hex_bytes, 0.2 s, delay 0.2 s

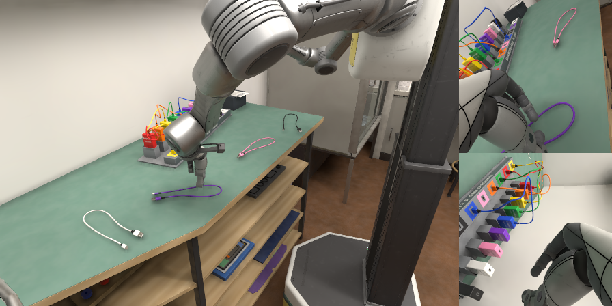R -57 297 1365, -61 65 46, -60 0 -80, 11, tips 15 31 134, 16 70 136, 7 47 80, -11 43 71. L -104 492 736, 1 100 0, 2 0 -100, 6, tips 17 -35 122, 19 -67 124, 7 -47 81, -11 -44 72. Base. Camera 1373, -2 48 88, 100 4 0

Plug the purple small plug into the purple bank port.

800800800800800800E4C8008008008008008008008008008008008007FE804808800800800F24800800800800800800800800800800800800800800800
